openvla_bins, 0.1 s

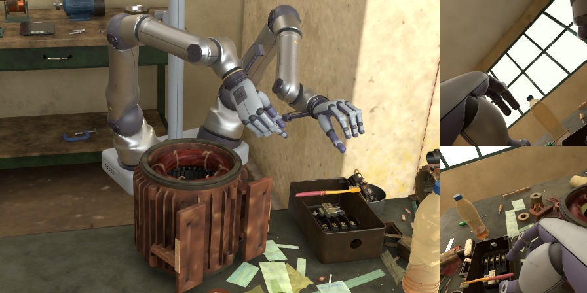R 148 -43 1546, 70 62 36, -10 58 -81, 14, tips 16 26 137, 25 76 138, 6 36 98, -11 30 88. L 319 -16 1593, 35 82 -46, -16 53 83, 49, tips 17 -18 137, 26 -85 138, 6 -84 137, -15 -85 134. Camera 885, 4 -90 -44

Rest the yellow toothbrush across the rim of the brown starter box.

done
